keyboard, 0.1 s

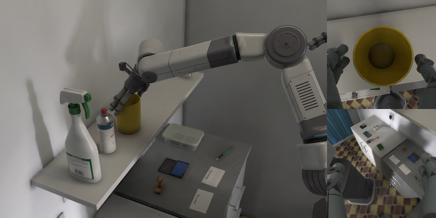R 580 498 1139, -72 60 -36, -45 1 89, 126, tips 0 -75 146, 12 74 147, -12 74 147. L -130 635 1035, -38 88 28, 60 0 80, 114, tips 0 67 145, 12 -64 147, -12 -64 146. Camera 753, 0 54 84, 100 1 0

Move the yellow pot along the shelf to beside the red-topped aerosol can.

L> d10 r14 s6 z12 index 0 -1 0
